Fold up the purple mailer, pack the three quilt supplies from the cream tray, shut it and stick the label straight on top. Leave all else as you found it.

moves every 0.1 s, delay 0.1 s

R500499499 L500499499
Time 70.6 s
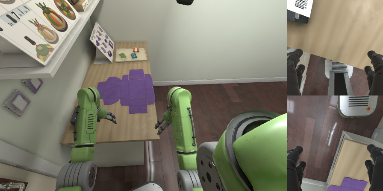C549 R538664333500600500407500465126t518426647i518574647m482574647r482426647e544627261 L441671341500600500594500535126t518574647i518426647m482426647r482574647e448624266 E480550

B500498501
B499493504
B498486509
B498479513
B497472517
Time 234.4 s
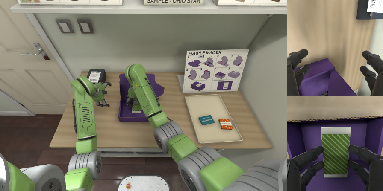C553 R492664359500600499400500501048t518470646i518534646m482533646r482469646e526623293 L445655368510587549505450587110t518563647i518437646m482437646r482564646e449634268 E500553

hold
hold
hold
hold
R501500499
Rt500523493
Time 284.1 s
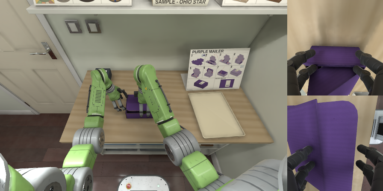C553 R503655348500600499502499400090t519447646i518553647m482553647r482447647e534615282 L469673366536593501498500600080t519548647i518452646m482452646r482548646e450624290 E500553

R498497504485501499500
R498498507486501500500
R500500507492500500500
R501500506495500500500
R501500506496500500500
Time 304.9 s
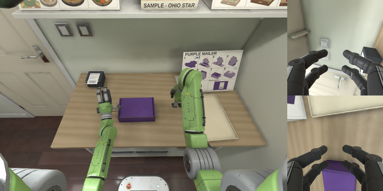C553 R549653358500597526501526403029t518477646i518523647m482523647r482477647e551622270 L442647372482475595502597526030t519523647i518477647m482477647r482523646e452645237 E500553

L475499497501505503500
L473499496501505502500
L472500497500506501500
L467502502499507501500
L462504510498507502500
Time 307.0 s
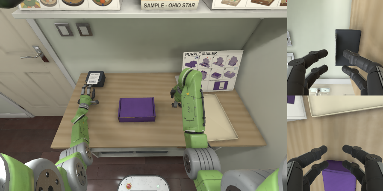C553 R549653358500597526501526403029t518477646i518523647m482523647r482477647e551622270 L406676400500500600500600500030t519523647i518477647m482477647r482523646e436638277 E500553

L501498499
L501498500
hold
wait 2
L502499508
L503499519500499499500
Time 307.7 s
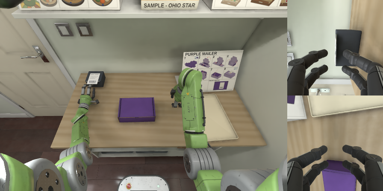C553 R549653358500597526501526403029t518477646i518523647m482523647r482477647e551622270 L406676401500500600500600500030t519523647i518477647m482477647r482523646e436638277 E500553

L503499524
L503500521
L501500512
L501499503
R501499498
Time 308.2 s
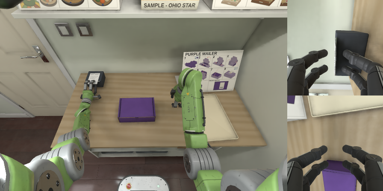C553 R549653357500597526501526403029t518477646i518523647m482523647r482477647e551622269 L407676410499500600501600500030t519523647i518477647m482477647r482523646e433631289 E500553

Lt500497500i500503500m500503500r500498500
Lt500495500i500505500m500505500r500495500
Lt500495500i500505500m500505500
Lt500495500i500505500m500505500r500495500
Lt500495500i500505500m500505500r500495500
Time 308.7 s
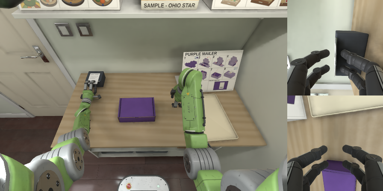C553 R549653358500597526501526403029t518477646i518523647m482523647r482477647e551622270 L407676410499500600501600500020t519518647i518482647m482482647r482519646e433631289 E500553

Lt500495500i500505500m500505500r500495500
Lt500495500i500505500m500505500r500495500
Lt500495500i500505500m500505500r500495500
Lt500495500i500505500m500505500r500495500
Lt500495500i500505500m500505500r500495500
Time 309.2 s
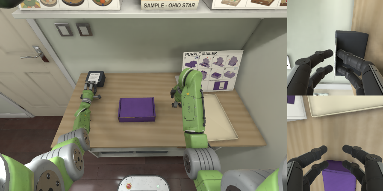C553 R549653358500597526501526403029t518477646i518523647m482523647r482477647e551622270 L407676410499500600501600500005t519510647i518489647m482489647r482512647e433631289 E500553

Lt500495500i500506500m500505500r500495500
Li500505500m500505500r500495500
Lt500497498i500505497m500505497r500496498
Lt500492495i500513493m500512493r500489494
Lt500487492i500519489m500518489r500483490
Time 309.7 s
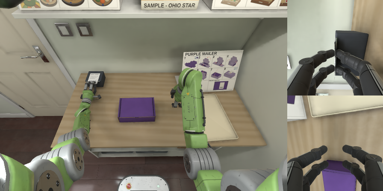C553 R549653358500597526501526403029t518477646i518523647m482523647r482477647e551622270 L407676410499500600500600500000t519507647i518493647m482493647r482506646e433631289 E500553

Lt500487493
hold
Lm500517492
Li500517491
hold
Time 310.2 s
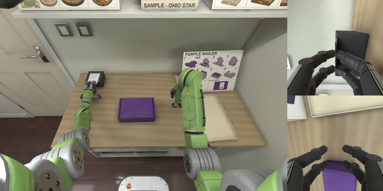C553 R549653358500597526501526403029t518477646i518523647m482523647r482477647e551622270 L407676410499500600500600500000t519505646i518494646m482494646r482505645e433631289 E500553

Lm500517491
L501496497501500500500
L501479494504500500500
L502461488507500500500
L506460478509500500500
L511466470509500500500
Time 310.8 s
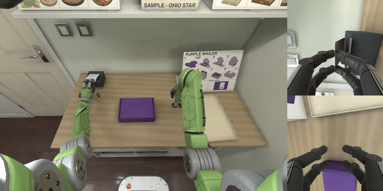C553 R549653357500597526501526403029t518477646i518523647m482523647r482477647e551622269 L407665407499494600500600506000t519505645i518494646m482494646r482505645e436635282 E500553

L516476463508500500500
L520482457507501500500
L521485454506501500500
L520485454506500500500
L521485454507500500500
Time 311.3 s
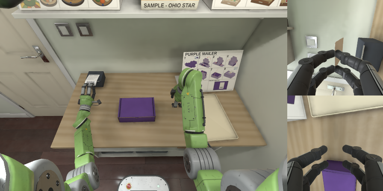C553 R549653358500597526501526403029t518477646i518523647m482523647r482477647e551622270 L416654386499483599501599517000t519505645i518494646m482494646r482505645e446643259 E500553

L522486456507501500500
L528489464505501500500
L535492474
L542496486
L548499495
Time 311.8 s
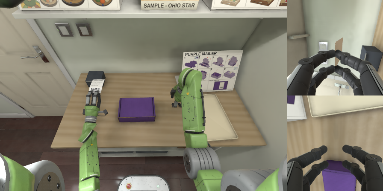C553 R549653358500597526501526403029t518477646i518523647m482523647r482477647e551622271 L432649368499477597501597523000t519505645i518494646m482494646r482505645e455644238 E500553

L551500499
L550501499499500501500
L540501499498500501500
R498499501t500502500i500497500m500497500r500503500 L530501498498501500500
R489501513501500500500t500504500i500495500m500495500r500505500 L526501498497501500500
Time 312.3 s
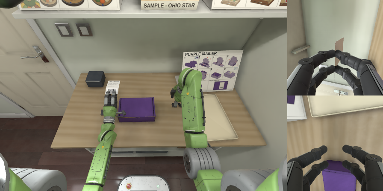C553 R549653358500597526501526403029t518477646i518523647m482523647r482477647e551622270 L456649368499478598500598522000t519505645i518494646m482494646r482505645e452644232 E500553

R479503527503500500500t500504500i500495500m500495500r500505500 L525501498496500500500
R474503533504500500500t500504500i500495500m500495500r500505500 L524502499495500500500
R473503534504500500500t500501500i500499499m500498499r500502499 L523502499493500500500
R473502534504500501500t500508498i500488496m500488496r500512496 L523502497492501500500
R473502533504500501500t500502500i500498500m500498500r500502500 L525502496491501500500e496493503
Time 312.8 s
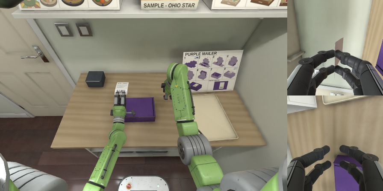C553 R537655374501596530501530404018t518483646i518517646m482516646r482484646e547621281 L470651367499488599501599512000t519505645i518494646m482494646r482505645e450642232 E500553

R473502532504501501500t500504499i500493498m500493498r500507498 L533503496488500500500
R474502532504501500500t500498501i500504502m500504502r500496502 L541505496484500500500
R480502526504500500500t500499501 L546506496482501501500
R485501519 L545506496482501501500
R492500509502500501500 L537505497485500500500
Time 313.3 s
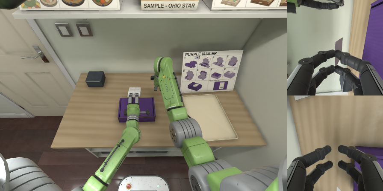C553 R524657390500594534500534406013t518485646i518514646m482514646r482486646e541616294 L490655366500514599501599486000t519505645i518494646m482494646r482505645e449635238 E500553

L527504497489501500500
L514501497494501500500
L504499498
R500499499 L500499499499500500500
hold
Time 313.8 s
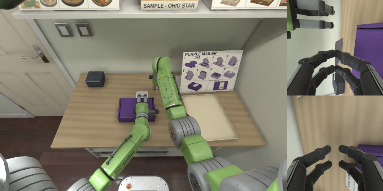C553 R523657392500593536500536407014t518485647i518515647m482515647r482485647e539616296 L500656365500528596500596472000t519505645i518494646m482494646r482505645e452631244 E500553

hold
hold
hold
R501499499
R502499499
hold
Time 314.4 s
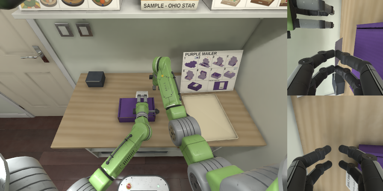C553 R523657392500593536500536407014t518485647i518515647m482515647r482485647e540616296 L500656365500528596500596472000t519505645i518494646m482494646r482505645e453631244 E500553

R500499499
hold
L500500499
R500499499 B496500501
B484499505
B469498509
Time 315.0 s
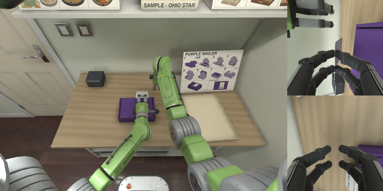C553 R523657391500594535500535406014t518485647i518515647m482515647r482485647e540615295 L500657364500528596501596472000t519505645i518494646m482494646r482505645e453631244 E500553

B462498511
B465498510
B478499507
hold
hold
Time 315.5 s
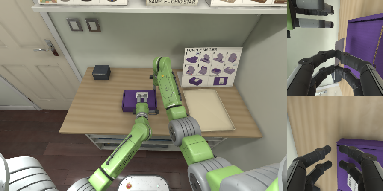C552 R523655394500593537500537407014t518485647i518515647m482515647r482485647e540616302 L500655367500527596501596473000t519505645i518494646m482494646r482505645e453631250 E500553

hold
L500501503
hold
hold
hold
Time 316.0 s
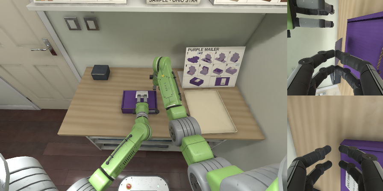C553 R523657391500594535500535406014t518485647i518515647m482515647r482485647e540616295 L500657364500528596500596472000t519505645i518494646m482494646r482505645e453631243 E500553

hold
hold
hold
R483504501 L500509502499500500500
R465506501 L499517502
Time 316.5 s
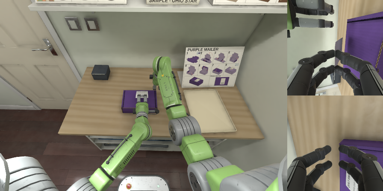C553 R522658392500594535500535406014t518485647i518515647m482515647r482485647e540615296 L500657365500528596501596472000t519505645i518494646m482494646r482505645e453631244 E500553

R458507502 L498521503499500500500r500485493
R460509503 L498521504498500500500
R466515502 L499517505
R475519500 L500512504499501501500
R486519497 L501506501
